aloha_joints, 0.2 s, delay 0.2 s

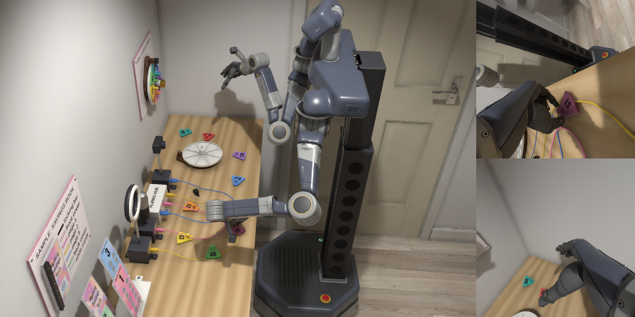R joints -56 48 61 134 121 84 -135, 435 -303 1105, 64 5 -77, 9 -100 0, 96, tips 15 -12 123, 21 106 124, 4 106 125, -13 107 122, -28 104 102. L joints 80 60 -103 79 103 -92 -157, 341 293 827, 25 -40 -88, 85 53 0, 11, tips 15 -28 125, 16 -65 126, 6 -43 74, -10 -40 67, -21 -39 59. Torso joints 621. Base. Camera 242 1578 2148, 5 -79 -62, -100 -7 1
[1.403, 1.045, -1.792, 1.374, 1.804, -1.604, -2.745, 0.11, 0.015, -0.028, 0.125, 0.016, -0.065, 0.126, 0.006, -0.043, 0.074, -0.010, -0.040, 0.067, -0.021, -0.039, 0.059, -0.975, 0.836, 1.071, 2.332, 2.107, 1.474, -2.356, 1.00, 0.015, -0.012, 0.123, 0.021, 0.106, 0.124, 0.004, 0.106, 0.125, -0.013, 0.107, 0.122, -0.028, 0.104, 0.102, 0.621, 0.000, 0.000, 0.000]

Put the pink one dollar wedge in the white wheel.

[1.409, 1.041, -1.793, 1.376, 1.802, -1.600, -2.740, 0.00, 0.015, -0.036, 0.125, 0.016, -0.058, 0.126, 0.006, -0.043, 0.075, -0.010, -0.040, 0.066, -0.021, -0.039, 0.060, -0.974, 0.837, 1.071, 2.332, 2.108, 1.475, -2.356, 1.00, 0.015, -0.012, 0.123, 0.021, 0.106, 0.124, 0.004, 0.106, 0.125, -0.013, 0.107, 0.122, -0.028, 0.104, 0.102, 0.621, 0.000, 0.000, 0.000]
